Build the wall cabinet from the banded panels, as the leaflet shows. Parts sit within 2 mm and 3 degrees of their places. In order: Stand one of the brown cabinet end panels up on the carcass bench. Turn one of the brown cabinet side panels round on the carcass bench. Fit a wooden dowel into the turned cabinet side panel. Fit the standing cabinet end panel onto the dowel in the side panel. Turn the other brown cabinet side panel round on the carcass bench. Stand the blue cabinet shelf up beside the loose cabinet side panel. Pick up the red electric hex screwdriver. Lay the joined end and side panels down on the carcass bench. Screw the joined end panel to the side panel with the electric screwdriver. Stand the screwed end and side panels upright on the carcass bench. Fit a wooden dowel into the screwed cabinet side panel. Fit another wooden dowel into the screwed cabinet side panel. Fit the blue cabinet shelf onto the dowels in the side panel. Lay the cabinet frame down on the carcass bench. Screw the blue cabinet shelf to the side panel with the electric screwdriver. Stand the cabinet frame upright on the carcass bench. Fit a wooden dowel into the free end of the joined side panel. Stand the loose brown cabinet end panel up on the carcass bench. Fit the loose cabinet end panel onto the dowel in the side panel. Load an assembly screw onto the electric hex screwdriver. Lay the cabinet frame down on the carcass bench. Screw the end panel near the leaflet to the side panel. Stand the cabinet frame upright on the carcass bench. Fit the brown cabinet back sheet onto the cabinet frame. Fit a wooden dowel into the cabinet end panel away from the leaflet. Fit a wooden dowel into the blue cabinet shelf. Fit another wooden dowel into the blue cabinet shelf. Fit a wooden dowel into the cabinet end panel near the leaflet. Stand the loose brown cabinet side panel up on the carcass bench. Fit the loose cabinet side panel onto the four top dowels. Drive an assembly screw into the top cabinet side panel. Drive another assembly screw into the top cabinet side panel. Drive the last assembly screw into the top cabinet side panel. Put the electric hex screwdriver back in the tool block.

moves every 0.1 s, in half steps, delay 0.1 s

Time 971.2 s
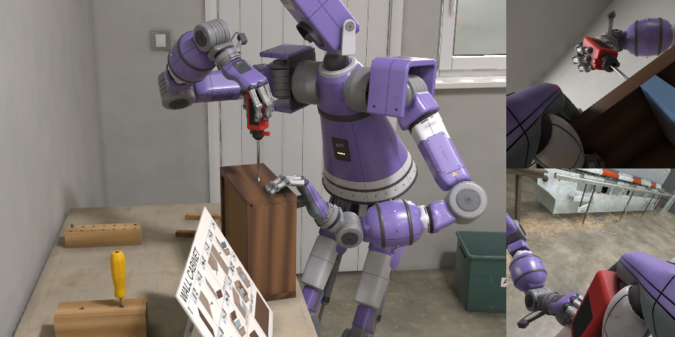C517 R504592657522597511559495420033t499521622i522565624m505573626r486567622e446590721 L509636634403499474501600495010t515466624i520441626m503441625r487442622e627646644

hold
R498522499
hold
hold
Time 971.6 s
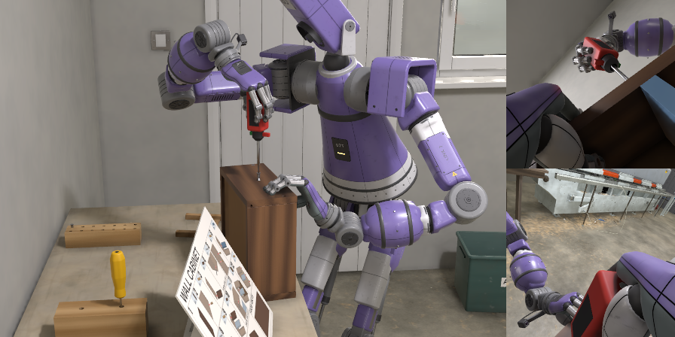C517 R504593657522597511560495420033t498521622i522565624m505573626r486567622e446590722 L509636634403499474501600495010t515466624i520441626m503441625r487442622e627646644

R498522499
hold
R498522499
Lt504464482
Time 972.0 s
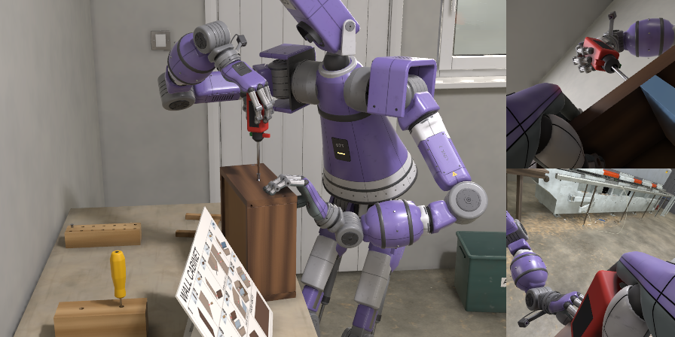C517 R504593657522597511560495420033t498521621i522565624m505573626r486567622e446591722 L509636634403499474501600495010t515466624i520441626m503441625r487442622e627646644

R498522499
hold
hold
hold
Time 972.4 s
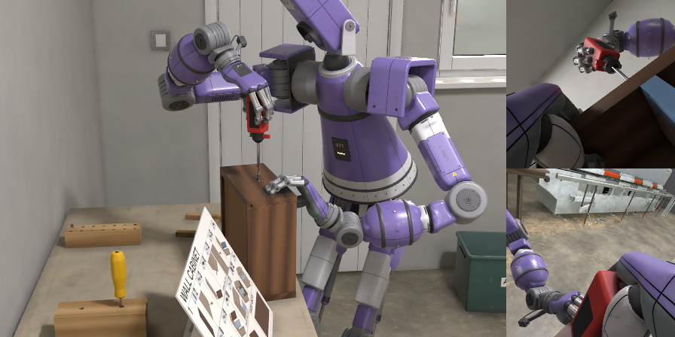C517 R504594657522597511560495420033t498521621i522565624m506573626r486567622e446591722 L509636634403499474501600495010t515466624i520441626m503441625r487442622e627646644

hold
hold
hold
hold
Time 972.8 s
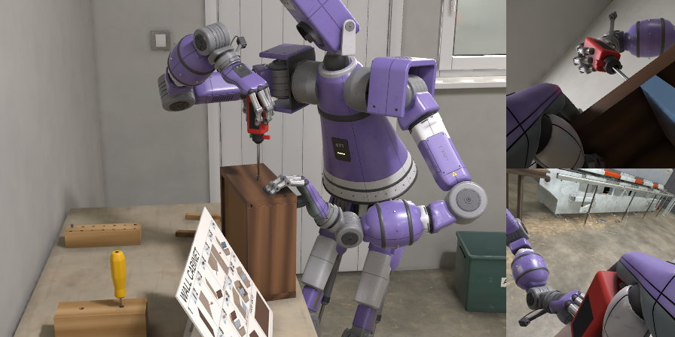C517 R504595657522597511560495420033t498521621i522565624m506573626r486567622e446591722 L509636634403499474501600495010t515466624i520441626m503441625r487442622e627646644

R499516498
R499518498
R498520499
R498522499
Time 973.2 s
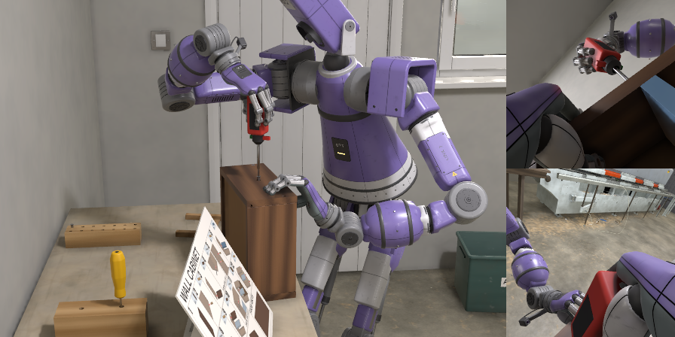C517 R504595657522597511561496421033t497521621i522565624m506573626r486567622e446591722 L509636634403499474501600495010t515466624i520441626m503441625r487442622e627646644

hold
R498522499
hold
R496522499
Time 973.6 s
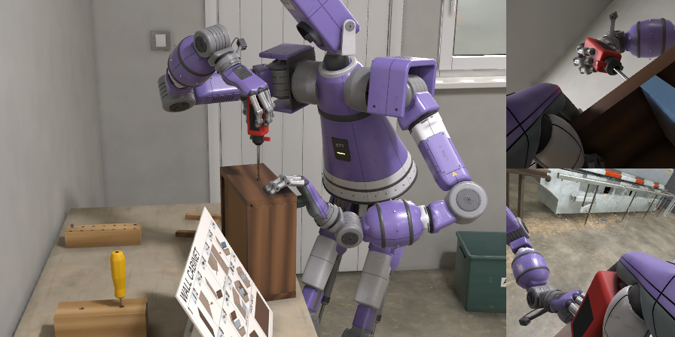C517 R504596657522597511561496421033t497521621i522565624m506573626r486568622e446592722 L509636634403499474501600495010t515466624i520441626m503441625r487442622e627646644

R497522497
hold
R498522499
R498522499
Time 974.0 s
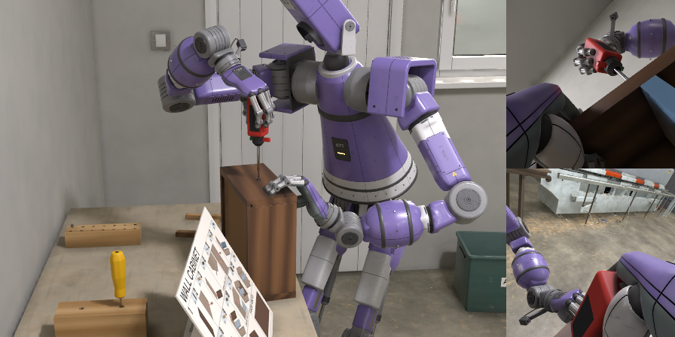C517 R504596657522597512561496421033t497521621i522565624m506573626r486568622e446592722 L509636634403499474501600495010t515466624i520441626m503441625r487442622e627646644

hold
R496522499 Lt503464482i499524489r501510495
R496522499
R499522498
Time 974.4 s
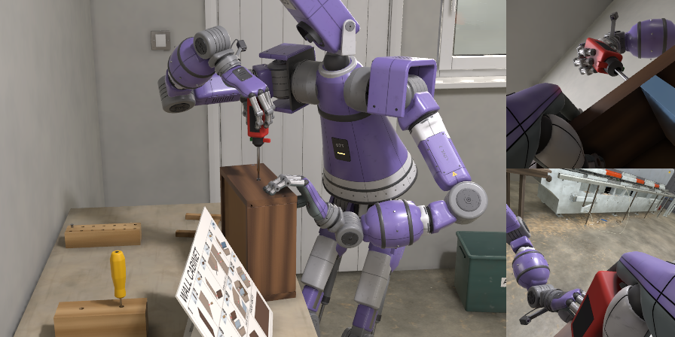C517 R504597657522597511561496421033t497521621i522565624m506573626r486568622e446592722 L509636634403499474501600495010t515466624i521441626m503441625r487443622e627646644

R499522498
R496522499
R496522499
R496522499
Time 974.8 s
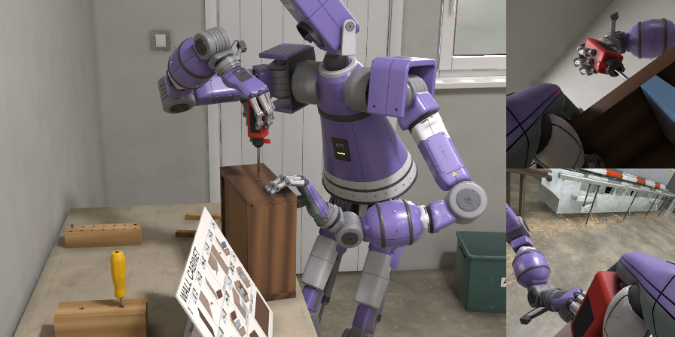C517 R504597657522597512561496421033t497521621i522565624m506573626r486568622e446593722 L509636634403499474501600496010t515466624i522442626m503442625r487443622e627646644

R498522499
R498522499
R497522497
R497522497
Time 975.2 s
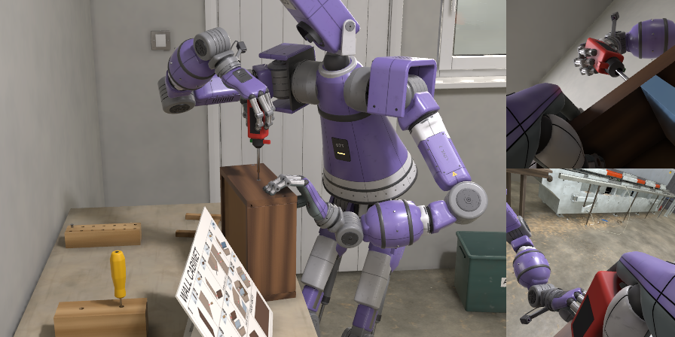C517 R504597657522597512561496421033t497521621i522565624m506573626r486568622e446593722 L509636634403499474501600496010t515466624i522442626m503442625r487443622e627646644

hold
hold
R496514499501502498500
R496508499497492497500
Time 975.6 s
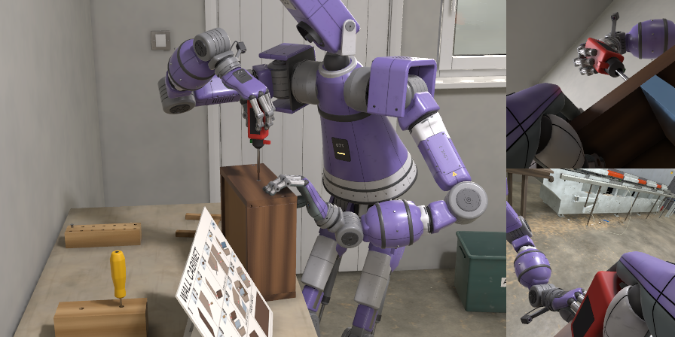C517 R504598657522597512562496422033t496521621i522564624m506573626r486568622e446593722 L509636634403500474501600496010t515466624i522442626m503442625r487443622e627646644

R498500499495484496500
R502490501493480496500
R502478499495488496500r502494498
R502468499t518551477r502496499
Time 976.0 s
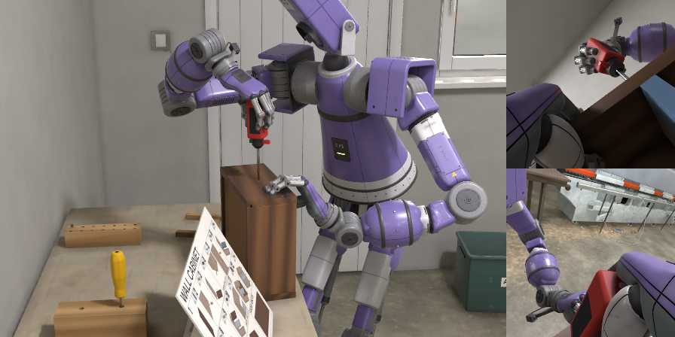C517 R503597657522597512572493431034t500520622i522565624m505573626r486566622e447595720 L508636634403499474501600496010t515466624i522442626m503442625r487443622e627647644

R502468499
R500472500
R500484500t516550477
hold
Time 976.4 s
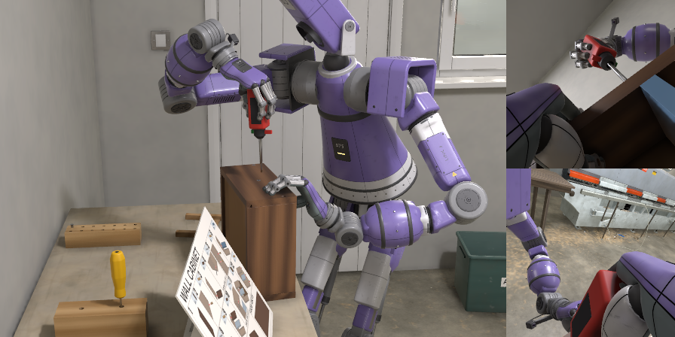C517 R504591657522597512573491432034t500521622i522566624m505573626r486566622e447591718 L508636634403500474501600496010t515466624i522442626m503442625r487443622e627646644

hold
Rt516550478r502494498
hold
R498500499
Rt515550478r503493498
R498500499
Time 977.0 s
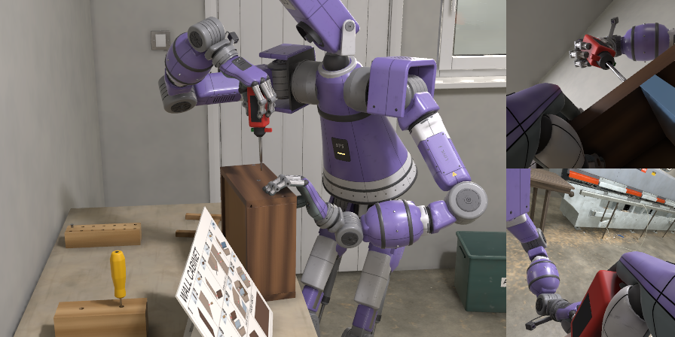C517 R504590657523597512573491432034t499521622i522566624m505573626r486567622e447591718 L508636634403500474501600496010t515466624i522442626m503442625r487443622e627646644

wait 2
Lt502472488i498519493m501508497r501507497
Rt514549478r503492498 Lt500490497i499506498m500503499r501502499
Lt500501500i501500500m500499500r500499500
Lt500501500i501499500r500499500
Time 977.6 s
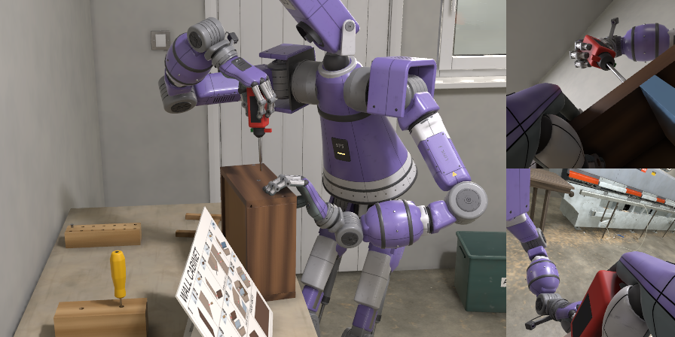C517 R504590657523597512573491432034t499521622i522566624m505573626r486567622e447591718 L508636634403500474501600496011t515467624i520441626m503441626r487442622e627646644

Lt500501500i501499500m500498500r500499500
Lt500502499i500498499m500498499r500498500
Lt500505500i500494499m500495500r500493499
Rt514549479 Lt500509500i499489499m500490500r500488499
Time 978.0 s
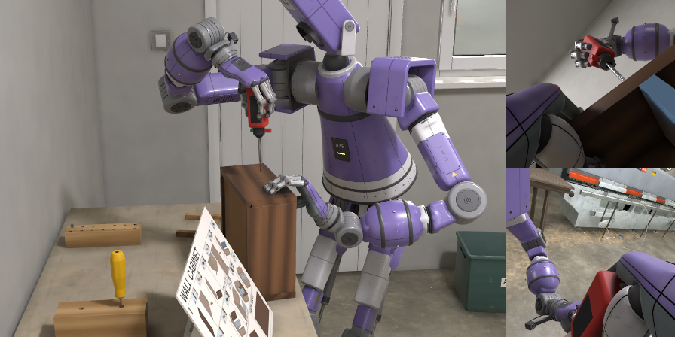C517 R504590657523597512573491432033t498521621i522565624m505573626r486567622e447591718 L508637634403500474501600496015t515469624i522438626m503438626r487440622e627647644

Lt500508500r501490500
Lt500505500i500495500m501495500
hold
Li500501500
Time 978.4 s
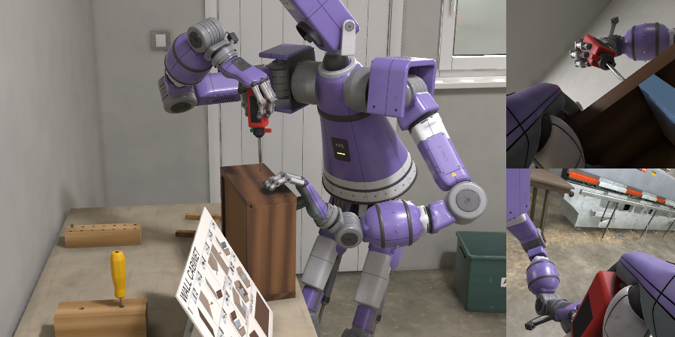C517 R504590657523597512573491432033t498521621i522565624m505573626r486567622e447591718 L508637634403500474501600496034t515478624i521428626m504429626r488428622e627647644

Rt513549479
hold
hold
R498476499498496499500 L517500505
R491456503498496501500 L534500510
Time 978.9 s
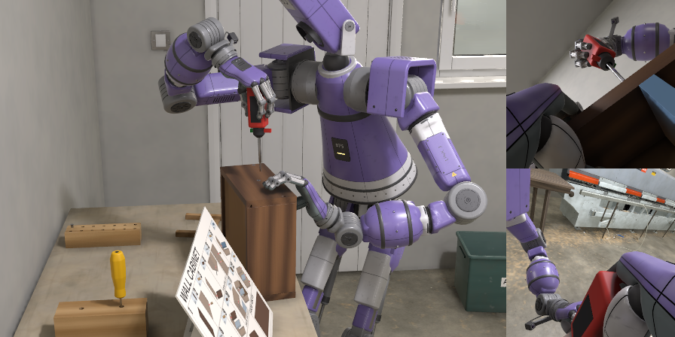C517 R504590657523597512573491432033t497521621i521565624m505573626r486567622e447591718 L508637634403500474501600496034t515478624i521429626m504429626r488428622e627647644

R460460509501508502500 L552500514
R424476515505522504500 L564500517
R404490519505532504500 L564500517
R397498521507536506500e483490564 L560500516
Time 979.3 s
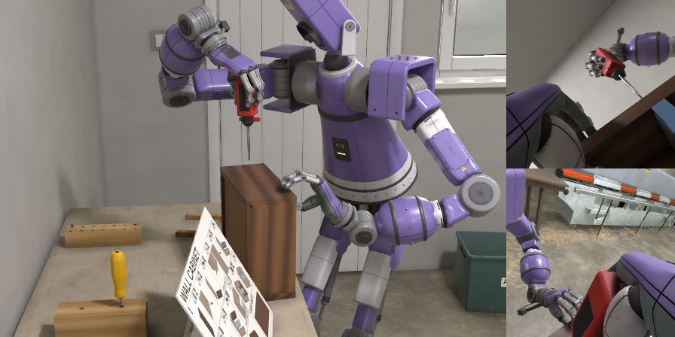C517 R495583659522597511568493427033t497521621i521565624m505573626r486567622e446587721 L519637637403500474501600496034t515478624i521429626m504429626r488428622e636641644

R394502520507538506500t513548479r503491497e486490567 L548500513
R396502519507536504500e491492558 L533498510
R398502519507536504500 L515500505
R401504518507538506500 L504502501
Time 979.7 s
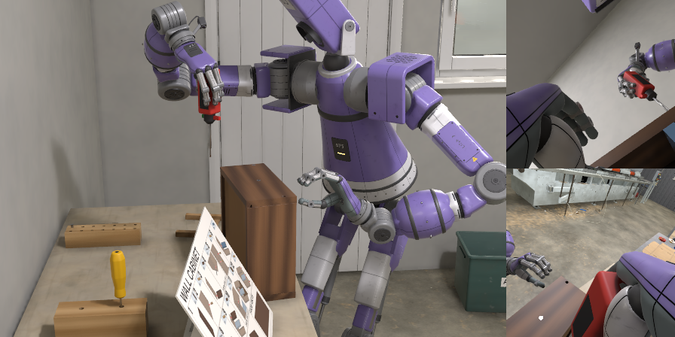C517 R472583663522597510546498411033t496522621i521565624m505573626r486568622e443585734 L530636640403500474501600496034t515478624i521429626m504429626r488428622e644634644

R413506520505536506500
R421510520503536503500
R431512521503538503500
R439514521501538504500
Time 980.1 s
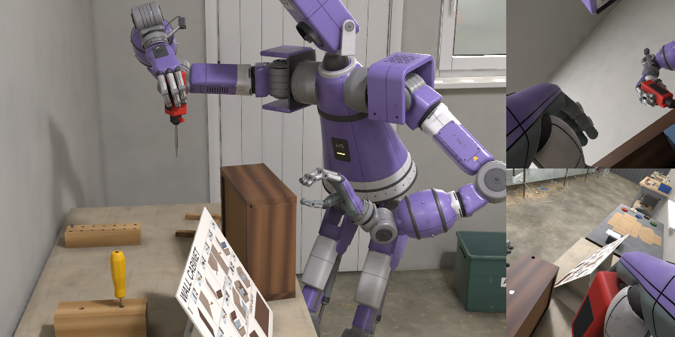C517 R452585667522597507519503402033t496522621i521565624m505573626r485568622e442585743 L530636640403500474501600496034t515478624i521429626m504429626r488428622e645633644

R450518520501538504500
R458522521499538502500
R461522519499536502500
R463520520499536502500
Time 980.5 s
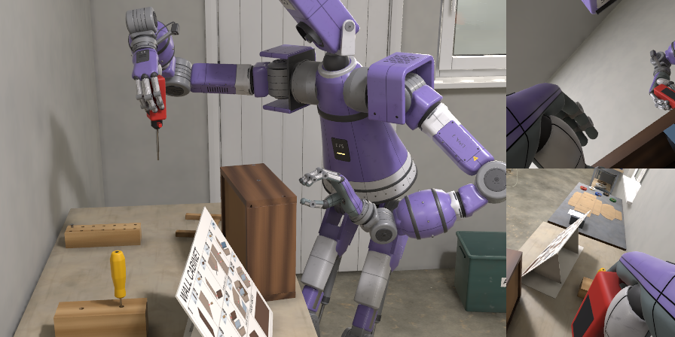C517 R440590672522598501490504401033t496522621i521565624m505573626r485568622e443586753 L530637640403500474501600496034t515478624i521429626m504429626r488428622e645633644

R463522520499538502500
R463522520499538502500
R462522522499536502500
R462522522499536502500
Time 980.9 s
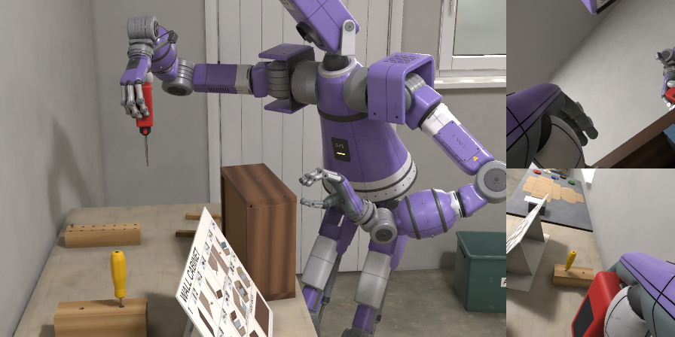C517 R432595676520598495462503408033t496522621i521565624m505573626r485568622e444588762 L530637640403500474501600496034t515478624i521429626m504429626r488428622e645633644

R463522520499538502500e509496532
R463520520499538504500
R463520520499536504500
R465522519499534502500
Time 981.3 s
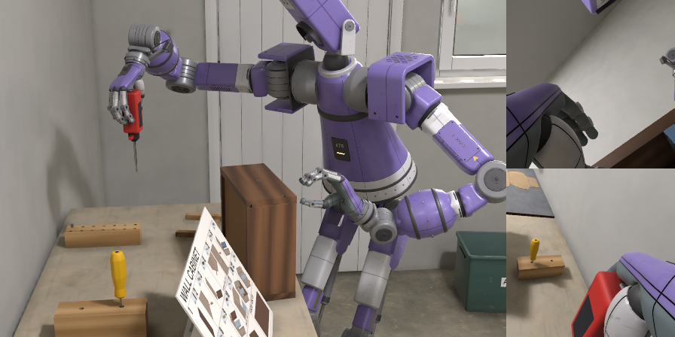C517 R423600680516598489437502422033t496522621i521565624m505573626r485568622e446588769 L530636640403500474501600496034t515478624i521429626m504429626r488428622e645633644

R478512510500522500500
R493502504500508500500
hold
hold
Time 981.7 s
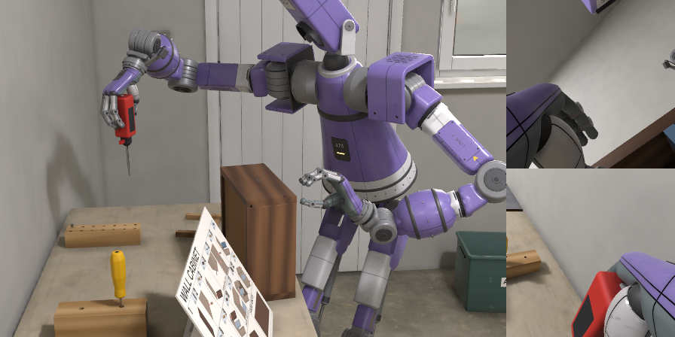C517 R418603682514598486425501434033t496522621i521565624m505573626r485568622e447588771 L530637640403500474501600496034t515478624i521429626m504429626r488428622e645633644

Rt513548480
hold
R502496501
hold
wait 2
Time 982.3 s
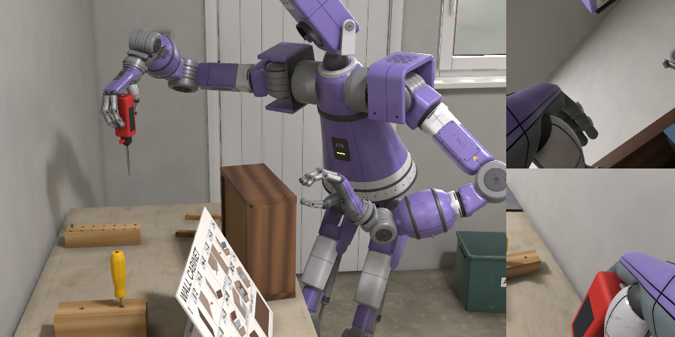C517 R418603682514598486425501434033t496522621i521565624m505573626r485568622e447588772 L530637640403500474501600496034t515478624i521429626m504429626r488428622e645633644

R484510510500516500500
R469520520499532502500
R462522522499538502500
R462522522499538502500
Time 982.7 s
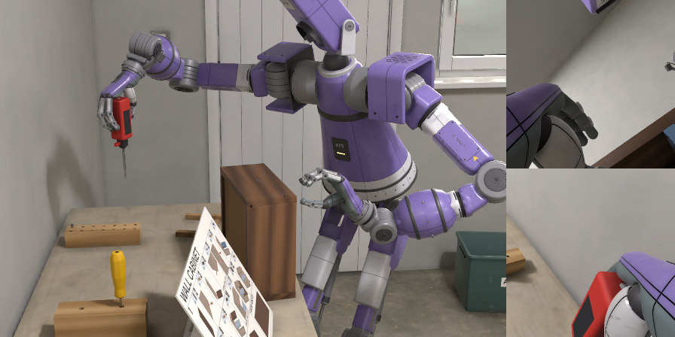C517 R413606685511598483416500446033t496522621i521565624m505573626r485568622e448588773 L530637640403500474501600496034t515478624i521429626m504429626r488428622e645633644

R463522520499538502500
R463522520499538502500
R463522520499538502500
R463522518499536502500
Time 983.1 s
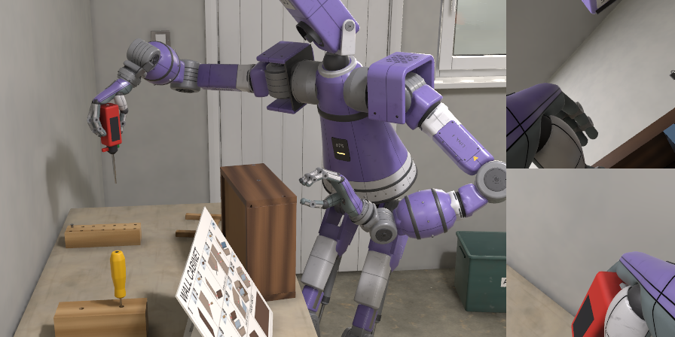C517 R405611689505598480404499473033t496522621i521565624m505573626r485568622e448589774 L530637640403500474501600496034t515478624i521429626m504429626r488428622e645633644

R463520518499536502500
R463522520501538502500
R463522520501538502500
R463522518499538502500
